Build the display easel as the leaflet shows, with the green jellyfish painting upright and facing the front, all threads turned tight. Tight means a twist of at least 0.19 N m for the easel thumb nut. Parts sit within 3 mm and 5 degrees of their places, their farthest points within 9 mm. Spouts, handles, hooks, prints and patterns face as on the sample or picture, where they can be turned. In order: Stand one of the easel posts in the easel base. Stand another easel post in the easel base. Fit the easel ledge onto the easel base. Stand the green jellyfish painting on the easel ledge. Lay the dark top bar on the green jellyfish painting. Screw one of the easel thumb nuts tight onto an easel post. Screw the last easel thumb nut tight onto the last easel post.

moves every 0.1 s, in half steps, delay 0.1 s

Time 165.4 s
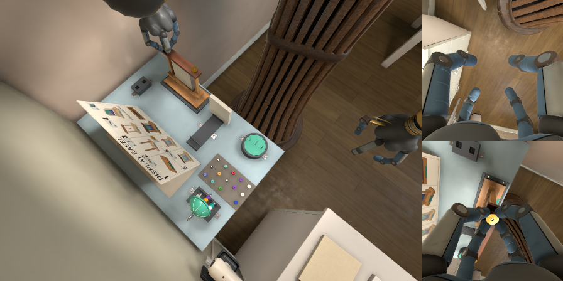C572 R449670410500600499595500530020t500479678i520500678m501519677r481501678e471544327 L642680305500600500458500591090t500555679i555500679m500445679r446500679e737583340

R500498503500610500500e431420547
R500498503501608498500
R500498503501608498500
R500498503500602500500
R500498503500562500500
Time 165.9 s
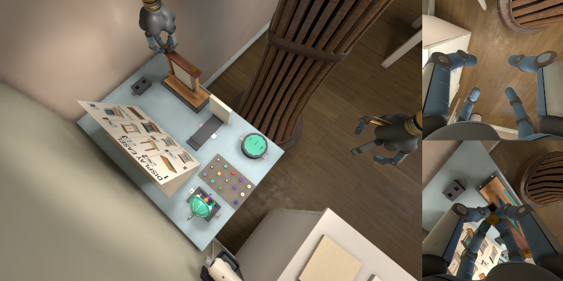C572 R448670410500600500575500433020t500480678i520500678m501519678r481501678e453524340 L642680305500600500458500591090t500555679i555500679m500445679r446500679e737583340

R502496501500520500500
R502498501
hold
Rt500506497i492501496m499492496r510499495
R502498501498496499500t500502499i497500499m500497499r503500498e509506487
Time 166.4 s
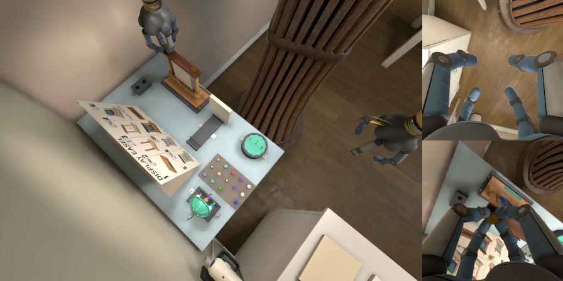C572 R448670410500600500561500421020t500480678i520501678m501519678r481501678e449519345 L642680305500600500458500591090t500555679i555500679m500445679r446500679e737583340

R502498501500492497500t500499500i501500500m500501500r499500500e517514480
R502498501501484498500t500499500i501500500m500501500r499500500
R502498501500470500500t500498500i502500500m500502500r498500500
R502498501499438502500t500498500i502500500m500502500r498500500
R500500503499406502500t500497500i503500500m500503500r497500500
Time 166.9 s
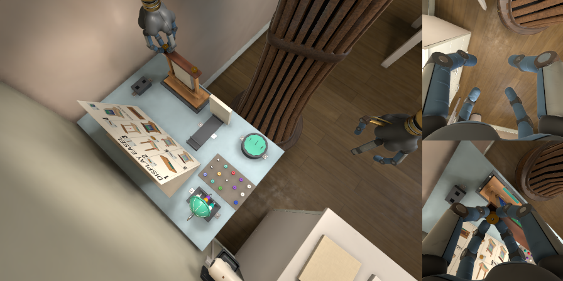C572 R448669410501600500576499435024t500477679i522501678m500521678r478501679e453523341 L642680305500600500458500591090t500555679i555500679m500445679r446500679e737583340

R502500501500392500500
R502500501500392500500
R502500501499392502500t500499500m500502500r498500500
R502500504499392502500i501499500m500502500r498500500e568574468
R501500506499392502500t500499500
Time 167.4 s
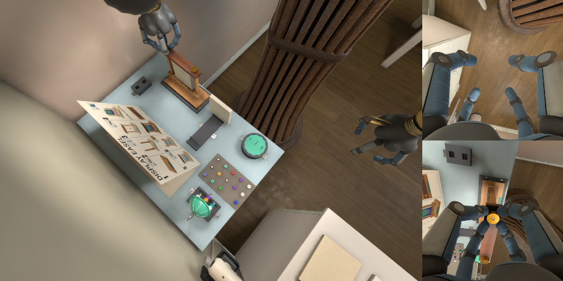C572 R449669410501600500595499530030t500475679i525501678m500524678r475501679e471542327 L642680305500600500458500591090t500555679i555500679m500445679r446500679e737583340

R500500503498392499500i501499500m500502500
R500500503498390499500
R499500502499390502500r499499500
R500502503499392502500
R500502503497392500500
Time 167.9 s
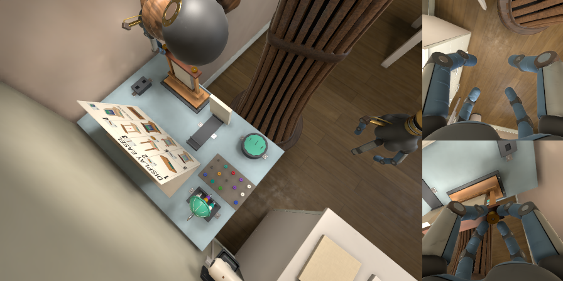C572 R448669410500600500522499597033t500474679i526500678m500527678r474500679e491565322 L642680305500600500458500591090t500555679i555500679m500445679r446500679e737583340

R500500503497392500500e569580518
R500500503498392499500
R499502504500392500500
R499502504499392502500
R500500503497392500500
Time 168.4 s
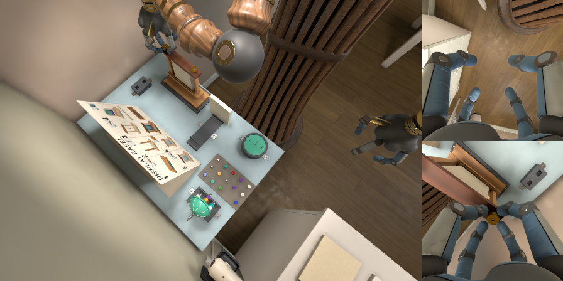C572 R449669410500600501427500569033t500474679i526500678m500527678r473500679e511588329 L642680305500600500458500591090t500555679i555500679m500445679r446500679e737583340

R500500503498392499500
R499500502498390499500e559572565
R499502504498390499500
R499502504498392499500
R499502502497392500500
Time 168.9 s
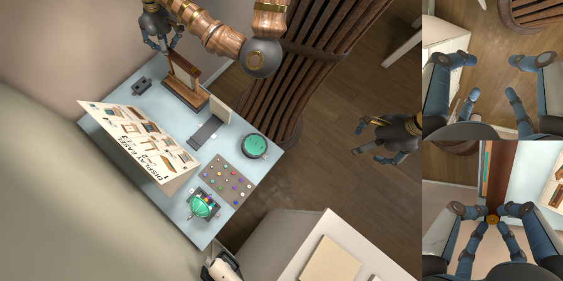C572 R449669410500600501404501472033t500474679i526500678m500527678r473500679e529610346 L642680305500600500458500591090t500555679i555500679m500445679r446500679e737583340

R499500502497392500500
R499500504498392499500
R499500504498392499500
R500502503498392499500
R500502503498392499500
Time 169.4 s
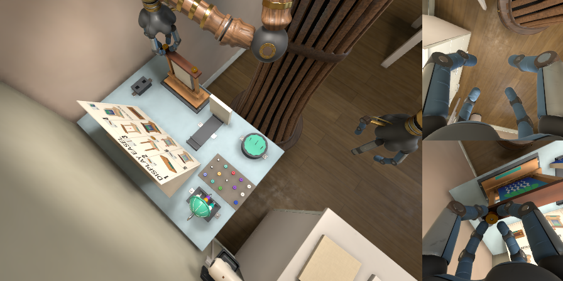C572 R449669410500600501476501403033t500474679i526500678m500527678r473500679e541625371 L642680305500600500458500591090t500555679i555500679m500445679r446500679e737583339

R498500503498400499500
R498500503498438499500
R499500502498478499500
hold
hold
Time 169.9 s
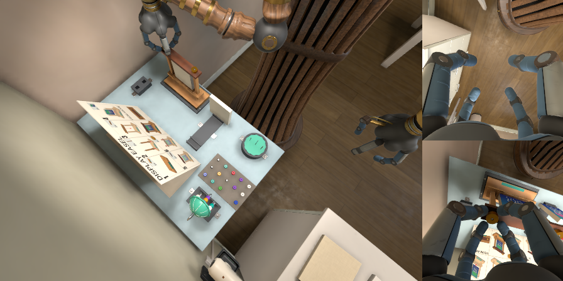C572 R449669410501600500535500406033t500474679i526500678m500527678r473500679e544629384 L642680305500600500458500591090t500555679i555500679m500445679r446500679e737583339

R500500503499506502500t500502500i499500500m500498500r502500500
R500500503499510502500t500504500i496500500m500496500r505500500e499492477
R500500503500518500500t500504500
R499500504500530500500t500505500i496500500m500496500r505500500
R499502502500560500500t500505500i496500500m500496500r505500500
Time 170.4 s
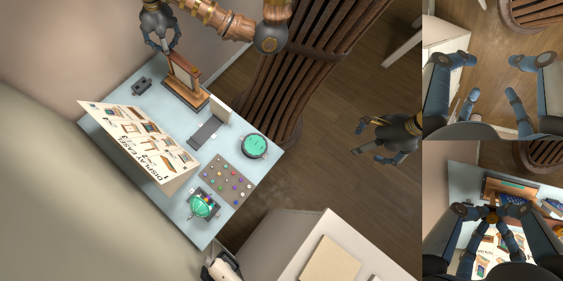C572 R449669410500600500524500403027t500477679i523500678m500523678r477500679e543628381 L642680305500600500458500591090t500555679i555500679m500445679r446500679e737583339

R499500502500592500500t500499500i496500500m500496500r505500500
R499500502500608500500t500498500i501500500m500498500r501500500
R499500502500610500500t500504498i496501498m499496498r505500497
R500502503500608500500t500509497i491501495m499491495r510500494
R500500503501608498500t500511495i486501493m499488493r514499492
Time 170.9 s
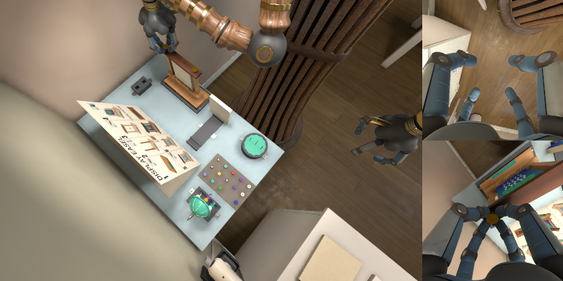C572 R449669410500600499439499421022t500479679i521499679m500520679r480501679e538621363 L642680305500600500458500591090t500555679i555500679m500445679r446500679e737583339

R500500503501610498500m500488493
R499500502502610501500
R500498503502608501500i488500494e444422414
R500498503501608498500
R500500503501610498500
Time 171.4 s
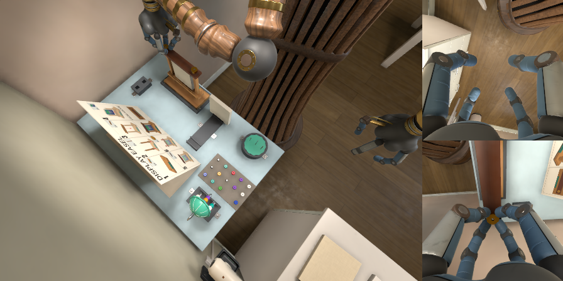C572 R449670410500600499401500513020t500480678i520500678m500520678r481501678e524603340 L642680305500600500458500591090t500555679i555500679m500445679r446500679e737583340

R500498503503610500500
R500498503503608500500
R500498503502608501500e431410459
R499498502500608500500
R500498503500608500500
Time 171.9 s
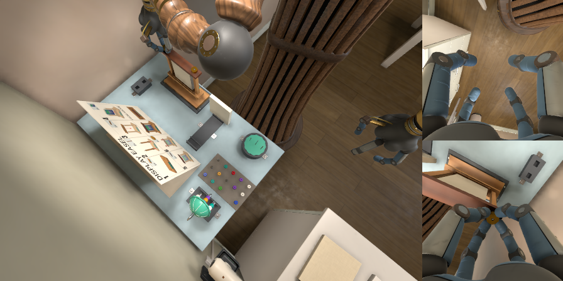C572 R449670410500600499461501592020t500480679i520499678m501520678r481501678e504581326 L642680305500600500458500591090t500555679i555500679m500445679r446500679e737583340

R500498503501610498500
R500498503501610498500
R499498502501608498500e430410498
R499498502501608498500
R499498502500610500500
